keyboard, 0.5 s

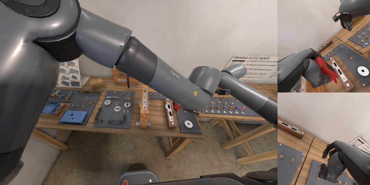R 483 450 494, 0 100 0, 32 0 95, 8, tips 18 29 108, 25 63 109, 6 44 75, -13 40 66. L 211 364 312, 0 100 -2, -9 -2 -100, 35, tips 17 -21 123, 26 -72 125, 6 -72 125, -14 -43 56. Base. Camera 613, 0 71 70, 100 0 0

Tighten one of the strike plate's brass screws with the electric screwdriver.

L> d9 f18 w1 e3 x15
